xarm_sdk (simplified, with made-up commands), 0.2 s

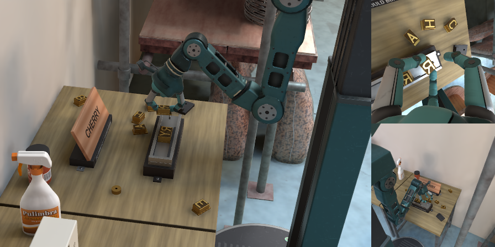R 395 -77 858, 12 -39 -91, -78 -61 15, 43, tips 0 -27 153, 30 17 153, -24 14 153. Camera 227 1406 1791, 5 -83 -56, -99 -11 6
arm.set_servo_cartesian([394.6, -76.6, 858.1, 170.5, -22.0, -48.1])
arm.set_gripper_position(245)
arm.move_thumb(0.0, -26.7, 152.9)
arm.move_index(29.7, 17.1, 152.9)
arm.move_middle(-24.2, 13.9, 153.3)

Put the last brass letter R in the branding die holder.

arm.set_servo_cartesian([379.7, -66.7, 853.7, 163.8, -26.1, -53.9])
arm.set_gripper_position(159)
arm.move_thumb(0.0, -13.2, 148.0)
arm.move_index(29.6, 17.3, 152.8)
arm.move_middle(-6.2, 4.0, 145.3)
